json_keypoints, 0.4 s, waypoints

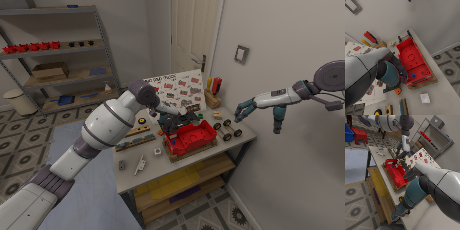R 598 -327 272, 0 0 -100, 47 89 0, 119, tips 21 -14 152, 30 130 154, 6 130 154. L 683 35 153, -4 7 -100, -52 85 8, 0, tips 22 -48 153, 34 -68 155, 9 -66 154. Base. Camera 194 2 663, 76 2 -66, 2 -100 0
{"right": {"points": [597.7, -326.7, 391.6, 566.0, -388.5, 271.6, 630.7, -265.5, 271.6], "thumb": [21.4, -13.7, 151.9], "index": [29.9, 129.7, 153.6], "middle": [5.8, 130.4, 154.5]}, "left": {"points": [688.0, 26.5, 272.6, 678.2, 43.8, 153.8, 688.6, 26.9, 152.2], "thumb": [21.7, -47.9, 153.0], "index": [33.7, -67.7, 155.1], "middle": [8.9, -65.9, 154.0]}, "base": [0.0, 0.0, 0.000]}

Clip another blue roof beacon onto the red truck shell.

{"right": {"points": [597.6, -327.0, 391.6, 565.9, -388.7, 271.5, 630.6, -265.7, 271.7], "thumb": [21.2, -13.5, 151.9], "index": [30.0, 129.5, 153.6], "middle": [5.7, 130.2, 154.5]}, "left": {"points": [654.1, -28.2, 253.2, 639.2, -6.6, 135.7, 649.7, -23.8, 132.9], "thumb": [22.6, -55.7, 150.7], "index": [32.2, -61.7, 153.0], "middle": [8.7, -62.1, 152.1]}, "base": [-0.1, -0.1, 0.000]}
